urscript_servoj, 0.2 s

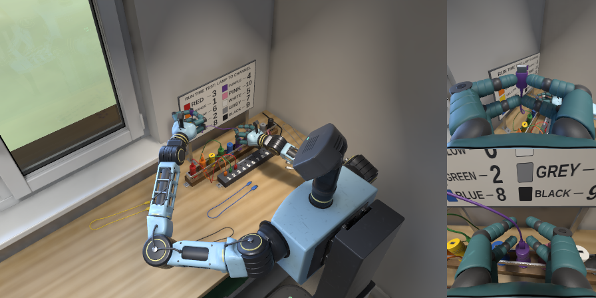R joints 16 25 -16 98 9 -32 113, 670 -234 139, 96 13 -24, 12 -99 -5, 13, tips 18 -15 131, 19 15 131, -19 15 131, -19 -15 131. L joints 71 45 -54 100 95 -25 76, 611 46 432, 58 -81 0, -81 -58 0, 10, tips 19 13 108, 19 -13 108, -19 -7 108, -19 7 109. Torso joints 677. Base. Camera -286 624 1294, 56 -44 -70, -64 -77 -2
servoj([0.2863, 0.4348, -0.2788, 1.7089, 0.1492, -0.5533, 1.9766]) # right
rq_move(225) # right
set_thumb([0.018, -0.015, 0.131]) # right
set_index([0.019, 0.015, 0.131]) # right
set_middle([-0.019, 0.015, 0.131]) # right
set_ring([-0.019, -0.015, 0.131]) # right
servoj([1.2389, 0.7927, -0.9347, 1.7475, 1.6519, -0.4320, 1.3335]) # left
rq_move(232) # left
set_thumb([0.019, 0.013, 0.108]) # left
set_index([0.019, -0.013, 0.108]) # left
set_middle([-0.019, -0.007, 0.108]) # left
set_ring([-0.019, 0.007, 0.109]) # left
set_torso([0.677])
set_base([0.000, 0.000, 0.0000])

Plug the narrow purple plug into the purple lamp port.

servoj([0.2576, 0.4522, -0.2700, 1.7589, 0.1453, -0.5723, 1.9917]) # right
set_index([0.019, 0.014, 0.131]) # right
set_middle([-0.019, 0.016, 0.131]) # right
servoj([1.2381, 0.7932, -0.9351, 1.7485, 1.6512, -0.4313, 1.3337]) # left
rq_move(255) # left
set_thumb([0.019, 0.012, 0.108]) # left
set_index([0.019, -0.011, 0.107]) # left
set_middle([-0.019, -0.004, 0.106]) # left
set_ring([-0.019, 0.003, 0.106]) # left
set_base([0.000, 0.000, 0.0002])
